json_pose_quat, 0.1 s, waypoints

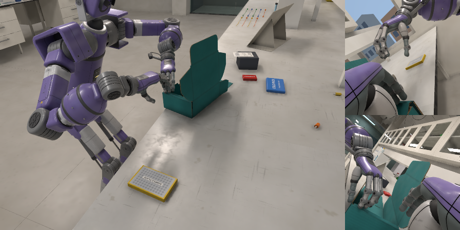R 469 -190 1055, 25 50 -83, 38 74 56, 55, tips 15 12 124, 21 82 125, 4 82 126, -12 82 122. L 437 -36 988, 18 -37 -91, -37 83 -41, 41, tips 15 -19 124, 21 -74 126, 4 -75 125, -12 -75 122. Base. Camera 807 -912 1479, -31 78 -55, 94 35 -2
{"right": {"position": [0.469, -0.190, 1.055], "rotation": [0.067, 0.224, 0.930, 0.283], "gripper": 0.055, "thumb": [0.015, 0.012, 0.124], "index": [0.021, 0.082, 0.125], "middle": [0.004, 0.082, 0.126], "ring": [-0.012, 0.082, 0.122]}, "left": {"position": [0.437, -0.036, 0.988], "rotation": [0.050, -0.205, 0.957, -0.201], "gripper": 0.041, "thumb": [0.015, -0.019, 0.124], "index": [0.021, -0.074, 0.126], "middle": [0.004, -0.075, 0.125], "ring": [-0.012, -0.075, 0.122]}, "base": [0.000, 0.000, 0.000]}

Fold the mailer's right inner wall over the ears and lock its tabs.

{"right": {"position": [0.481, -0.151, 1.046], "rotation": [0.052, 0.201, 0.946, 0.247], "thumb": [0.015, 0.011, 0.125], "middle": [0.004, 0.081, 0.126]}, "left": {"position": [0.438, -0.034, 0.976], "rotation": [0.039, -0.212, 0.958, -0.188], "gripper": 0.026, "thumb": [0.014, -0.021, 0.124], "middle": [0.004, -0.067, 0.125]}}
